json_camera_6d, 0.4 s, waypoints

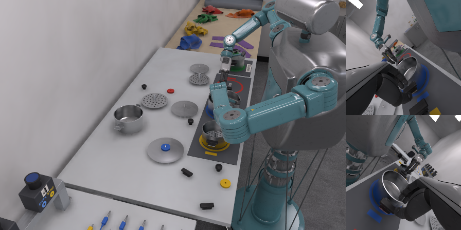R 277 -174 1621, -5 88 47, -32 43 -85, 22, tips 15 28 124, 21 65 126, 4 66 125. L 233 -36 1436, 4 69 72, -23 71 -67, 22, tips 15 -29 124, 21 -65 126, 4 -66 126. Base. Camera 1796, 0 -80 -60
{"right": {"position": [0.277, -0.174, 1.621], "rotation": [0.947, 0.194, -0.257, -0.317, 0.428, -0.846], "gripper": 0.022, "thumb": [0.015, 0.028, 0.124], "index": [0.021, 0.065, 0.126], "middle": [0.004, 0.066, 0.125]}, "left": {"position": [0.233, -0.036, 1.436], "rotation": [0.973, 0.139, -0.184, -0.227, 0.708, -0.668], "gripper": 0.022, "thumb": [0.015, -0.029, 0.124], "index": [0.021, -0.065, 0.126], "middle": [0.004, -0.066, 0.126]}, "base": [0.000, 0.000, 0.000]}

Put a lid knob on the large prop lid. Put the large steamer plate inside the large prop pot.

{"right": {"position": [0.117, -0.166, 1.618], "rotation": [0.782, 0.371, -0.501, -0.620, 0.391, -0.680], "gripper": 0.022, "thumb": [0.015, 0.028, 0.124], "index": [0.021, 0.066, 0.126], "middle": [0.004, 0.065, 0.125]}, "left": {"position": [0.209, 0.030, 1.315], "rotation": [0.994, -0.067, 0.092, 0.113, 0.667, -0.736], "gripper": 0.021, "thumb": [0.015, -0.029, 0.124], "index": [0.021, -0.065, 0.126], "middle": [0.004, -0.065, 0.126]}, "base": [0.000, 0.000, 0.000]}
